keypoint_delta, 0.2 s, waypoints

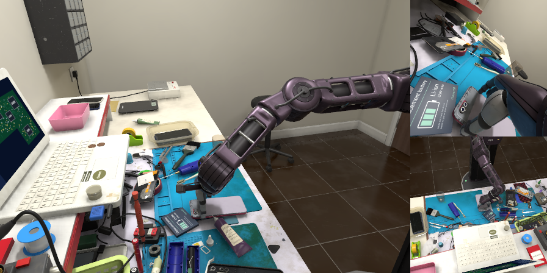R -26 494 576, -7 100 1, -17 -2 99, 46, tips 13 -1 105, 12 78 106, 5 37 57, -8 34 51, -18 34 46. Camera 1281, -1 44 90, 100 3 0

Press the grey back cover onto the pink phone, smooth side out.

R500500500502500489498500511t499492498i501510498m500500505r500500502l500499503
